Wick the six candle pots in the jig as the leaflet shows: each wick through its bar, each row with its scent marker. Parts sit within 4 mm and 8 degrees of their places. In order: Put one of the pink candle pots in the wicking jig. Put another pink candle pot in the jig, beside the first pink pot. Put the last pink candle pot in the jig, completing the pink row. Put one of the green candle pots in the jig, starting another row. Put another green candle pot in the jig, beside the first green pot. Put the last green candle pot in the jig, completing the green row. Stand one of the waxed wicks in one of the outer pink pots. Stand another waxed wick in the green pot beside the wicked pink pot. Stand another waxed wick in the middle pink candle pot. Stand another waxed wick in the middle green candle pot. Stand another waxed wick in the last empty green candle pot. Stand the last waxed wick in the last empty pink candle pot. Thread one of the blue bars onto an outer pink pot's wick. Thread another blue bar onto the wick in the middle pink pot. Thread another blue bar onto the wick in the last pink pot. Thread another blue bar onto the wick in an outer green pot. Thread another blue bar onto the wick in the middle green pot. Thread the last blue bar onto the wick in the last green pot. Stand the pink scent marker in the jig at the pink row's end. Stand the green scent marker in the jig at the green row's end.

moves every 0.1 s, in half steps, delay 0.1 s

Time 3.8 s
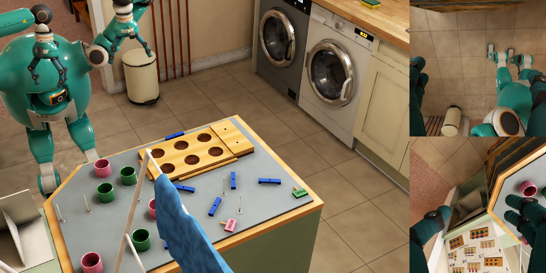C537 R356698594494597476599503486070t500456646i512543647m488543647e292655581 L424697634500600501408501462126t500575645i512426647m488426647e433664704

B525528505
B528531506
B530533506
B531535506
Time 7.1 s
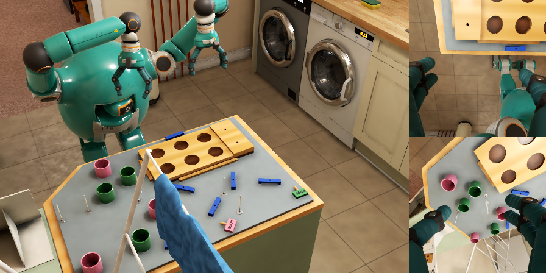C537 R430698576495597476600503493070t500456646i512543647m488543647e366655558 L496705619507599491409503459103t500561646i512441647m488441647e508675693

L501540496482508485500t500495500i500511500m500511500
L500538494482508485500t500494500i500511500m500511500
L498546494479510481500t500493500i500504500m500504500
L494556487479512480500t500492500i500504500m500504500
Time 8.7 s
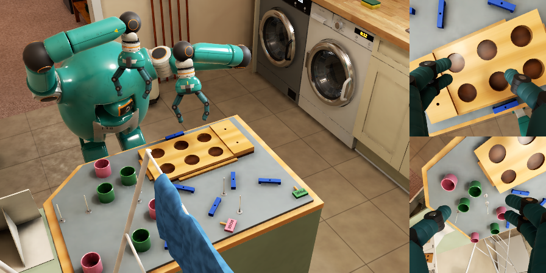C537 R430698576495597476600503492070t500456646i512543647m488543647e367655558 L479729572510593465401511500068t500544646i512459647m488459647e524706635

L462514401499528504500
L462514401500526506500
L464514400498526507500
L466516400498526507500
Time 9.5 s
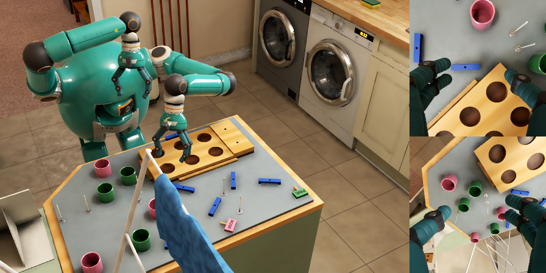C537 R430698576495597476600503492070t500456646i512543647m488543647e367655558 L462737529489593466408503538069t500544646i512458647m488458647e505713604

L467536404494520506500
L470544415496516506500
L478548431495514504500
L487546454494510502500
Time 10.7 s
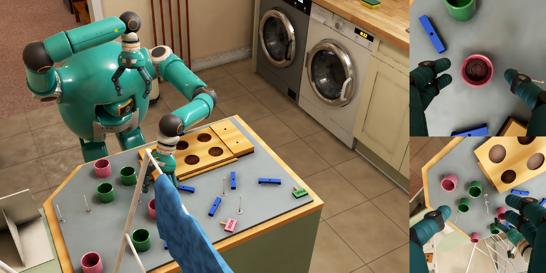C537 R430698576495597476600503493070t500456646i512543647m488543647e366655558 L453752506478591466416500554069t500544646i512458647m488458647e492720593

L499536498i500505500m500505500
L500542500t500495500i500505500m500505500
L498540501t500495500i500505500m500505500
L500534500t500495500i500505500m500505500
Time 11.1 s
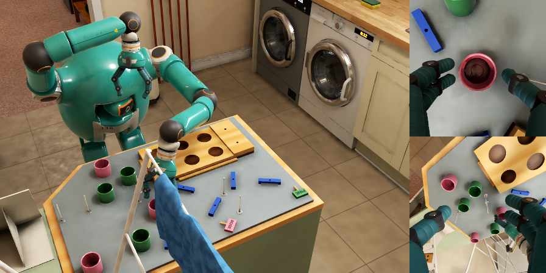C537 R430698576495597476600503492070t500456646i512543647m488543647e366655558 L453760506478591466416500554058t500539646i512464647m488464647e492724593

L500524500t500495500i500505500m500505500
L500516500t500494500i500506500m500506500
L500508500t500499499i500501499m500501499
Lt500495498i500504499m500504499
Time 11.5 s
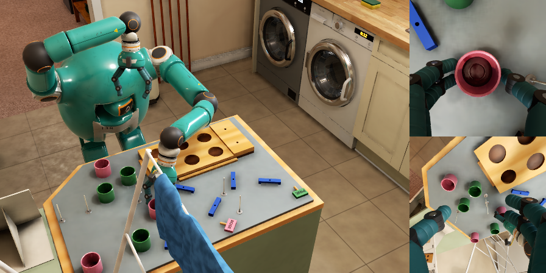C537 R430698576495597476600503492070t500456646i512543647m488543647e366655558 L453764506478591466416500554051t500535646i512468647m488468647e492726594

Lt500490497i500507498m500507498
L500504500t500487497i500509498m500509498
L501496502t500488498
L501484504
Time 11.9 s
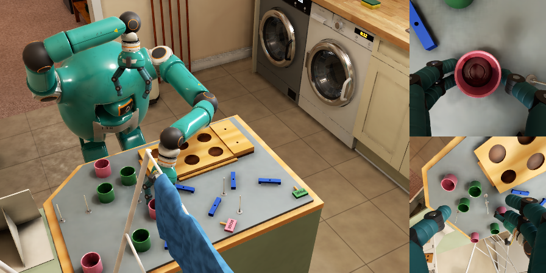C537 R430698576495597476600503492070t500456646i512543647m488543647e366655558 L453764506478591466416500554049t500534645i512468646m488468646e492726594

L502472518
L503462541
L505466568
L509474585
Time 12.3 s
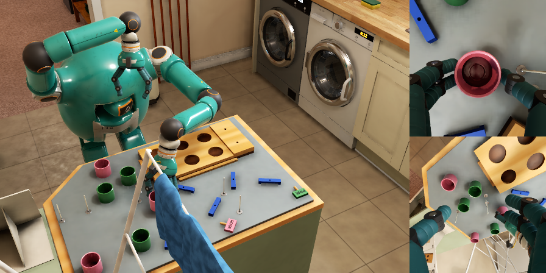C537 R430698576495597476600503493070t500456646i512543647m488543647e366655558 L453758514478591466416500554049t500534645i512468646m488468646e499724598

L510484596
L509488598
L507492599502500499500
L507494601
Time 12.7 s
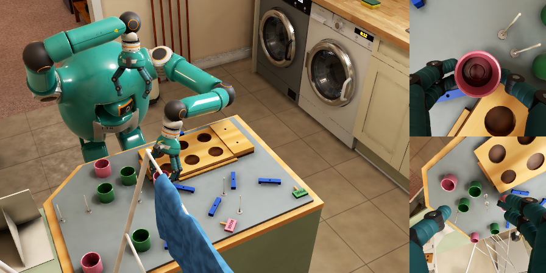C537 R430698576495597476600503493070t500456646i512543647m488543647e366655558 L455755535478591465416501554049t500534645i512468646m488468646e511725611

L507498594
L507498582
L505500561
L503500541
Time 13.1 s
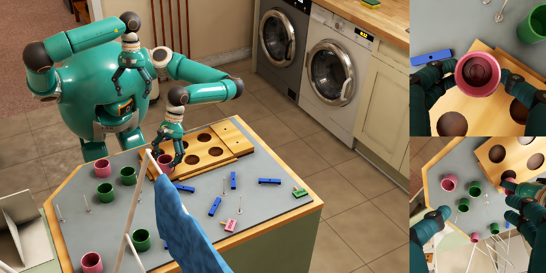C537 R430698576495597476600503493070t500456646i512543647m488543647e366655558 L457754552478591465416501554049t500534645i512468646m488468646e519725623

L500500521
hold
hold
hold
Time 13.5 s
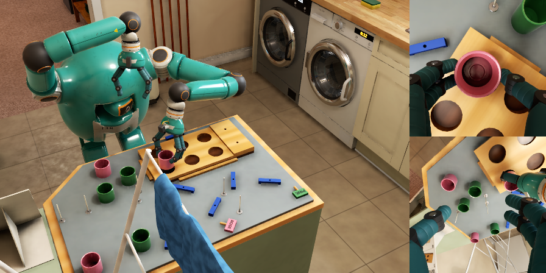C537 R430698576495597476600503492070t500456646i512543647m488543647e366655558 L457754555478591466416500554049t500534645i512468646m488468646e520725625

L502508499503500501500
L503516497
L503516497503500501500
L501512497
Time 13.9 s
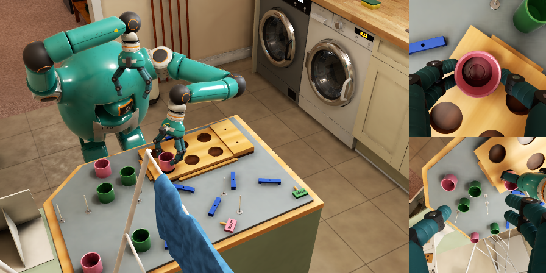C537 R430698576495597476600503492070t500456646i512543647m488543647e366655558 L458757555477592467416499554049t500534645i512468646m488468646e520726625

L500512500
L500514500
L500516500
L500516500
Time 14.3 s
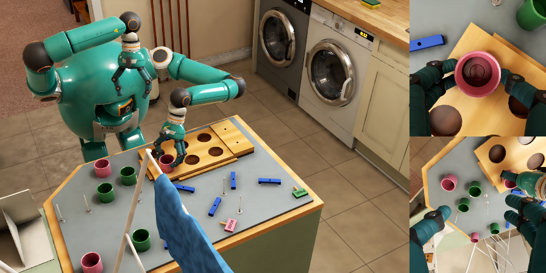C537 R430698576495597476600503493070t500456646i512543647m488543647e366655558 L458760555477592467416498554049t500534645i512468646m488468646e520727626

hold
L500502500
hold
hold
R493500485 Lt500494499i500504499m500504499
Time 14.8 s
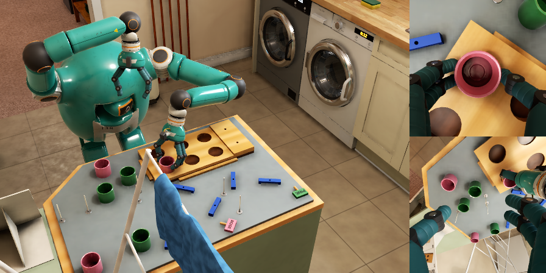C537 R430698576495597476600503493070t500456646i512543647m488543647e366655558 L458761555477592467416498554049t500534645i512468646m488468646e520728626

R485500467502500499500 Lt500500499i500501500m500501500
R474500445506500498500 L500494500t500502500i500498500m500498500
R467500429506500498500 L500486500t500503500i500497500m500497500
R463500417506500500500 L500462500t500503500i500496500m500496500
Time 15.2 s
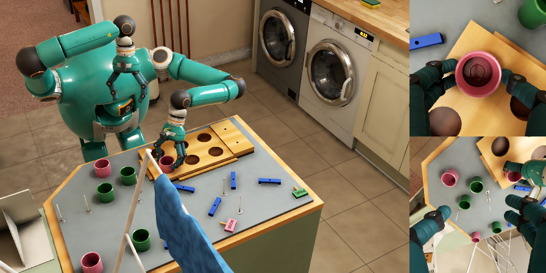C537 R425698565496598479600502493070t500456646i512543647m488543647e359659552 L458760555477592467416499554053t500537645i512466646m488466646e520727626

R462500414508500499500 L494446500t500507500i500492500m500492500
R459500410510500499500e444524470 L471456501502500499500i500492500m500492500
R458500409510500499500 L443478499504500499500
R459500410510500497500 L420492500505500496500
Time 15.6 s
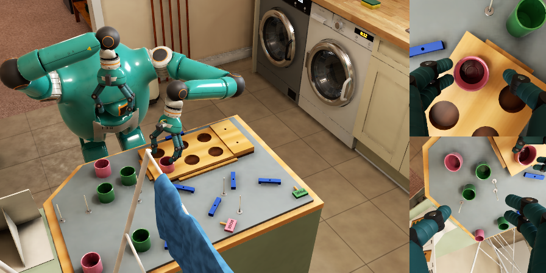C537 R417698546497599486600502493070t500456646i512543647m488543647e348664545 L452751555478592468416498554067t500543645i512459646m488459646e517723620

R460500410510500497500 L410498500506500494500
R460500410508500499500 L403500500508500493500
R459500410508500499500 L403500500509500495500
R459500410508500498500e477514493 L406500501509502495500
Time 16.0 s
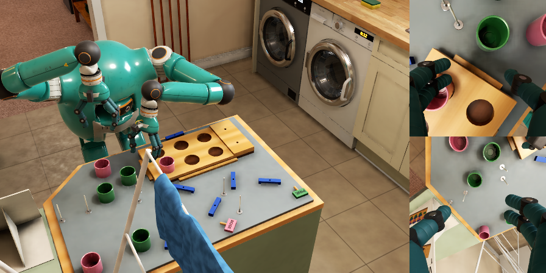C537 R408698527499600494600501493070t500456646i512543647m488543647e341671541 L431751555482595473416499554069t500544645i512458646m488458646e504721603

R459500412508500498500 L404502502510502493500
R464498421506500498500 L404502502508500493500
R470500432504500501500 L406502501507500496500
R478500450 L416502500507500496500
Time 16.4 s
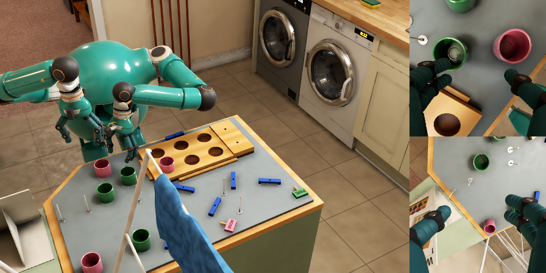C537 R400698510500600500600500493070t500456646i512543647m488543647e340673539 L411751555487597480416500554069t500544645i512458646m488458646e486717590

R488500468500500500500 L429502500505500496500
R493500485 L448504502
L467504502502502499500
L485502500
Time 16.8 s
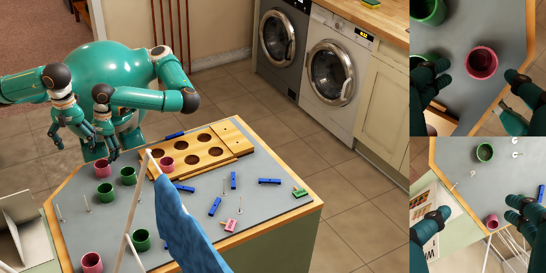C537 R397699505500600500600500493070t500456646i512543647m488543647e340674539 L399752556489598483416500555069t500544645i512458646m488458646e475716585

L496500499
hold
hold
R504510486498500501500 L499514498t500495500i500505500m500505500
R507522470496500499500 L499530496
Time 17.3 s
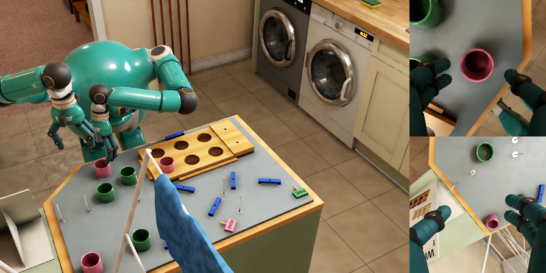C537 R398699505500600500600500493070t500456646i512543647m488543647e340674539 L398752556489598483416500555069t500544645i512458646m488458646e475716584

R510536453494500500500 L499540496t500495500
R512546439490500501500 L499540498t500495500i500505500m500505500
R515554430485498500500 L498536501t500495500i500505500m500505500
R516558426484498501500e520520491 L500528500t500495500
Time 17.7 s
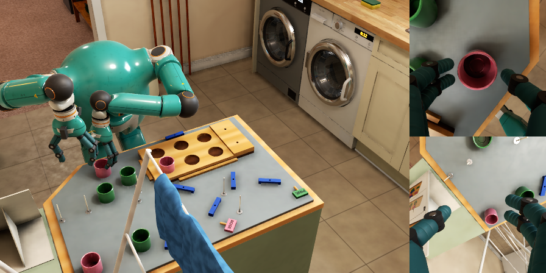C537 R400707494500600494600500493070t500456646i512543647m488543647e344679536 L398761555489598483416500555057t500538645i512463646m488463646e475721585

R516560426484500501500 L500520500t500495500i500505500m500505500
R516562426482500502500 L499512498t500500501i500505500m500505500
R516564426479498500500 Lt500501500i500501500m500499500
R517564427479498500500 Lt500496499i500502500m500502500
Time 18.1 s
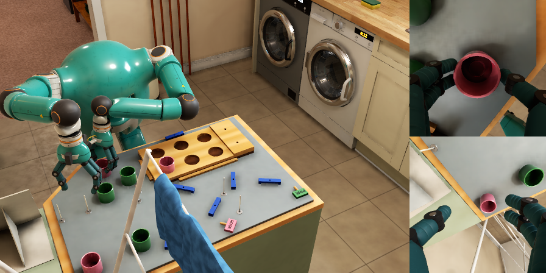C537 R403720478498598482600500494070t500456646i512543647m488543647e350685534 L398764555489598483416500555051t500536646i512467646m488467646e475723585

R517566429481500500500 L500502500t500490498i500504500m500504500
R516568432481500500500 L500498500t500487497i500507499m500508499
R515572434481498500500 L502488499
R514574439484498501500 L504472501t500489498i500509498m500510498
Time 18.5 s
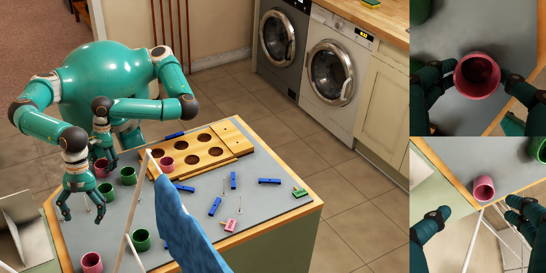C537 R407735462498595469600500494070t500456646i512543647m488543647e356694532 L398764555489598483416500555049t500533645i512467647m488466647e475722585

R512570452485500500500 L515450501
R510564465489500499500e513530496 L529434505e509480503
R504548480491500499500 L556430509e546466519
R501532491 L581440512e569458532
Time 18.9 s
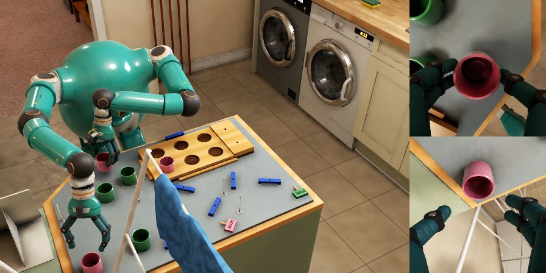C537 R409749452498592461600500495070t500456646i512543647m488543647e360701531 L403753556489598483416500555049t500533645i512468646m488467646e480716586

R501516497 L599454514e587452550
L608470516e590468559
L610482515
L610492515
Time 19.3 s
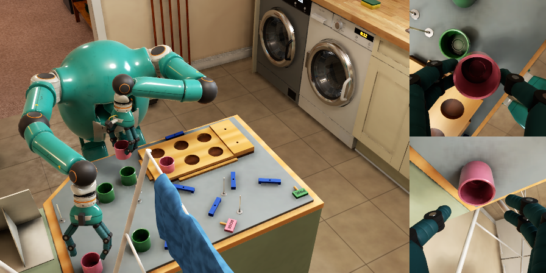C537 R409752452498591459600500495070t500456646i512543647m488543647e359702531 L424744558488598483416500555049t500533645i512468646m488467646e499710598

L610494515
R500500500 L610498515
L612504516
L612508514
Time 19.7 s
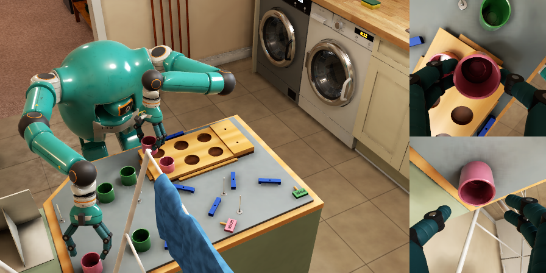C537 R409752452498591459600500495070t500456646i512543647m488543647e359702531 L448743562488598483416500555049t500533645i512468646m488467646e514712615

L610514515
L605522514499498498500
L588532512
L568538510
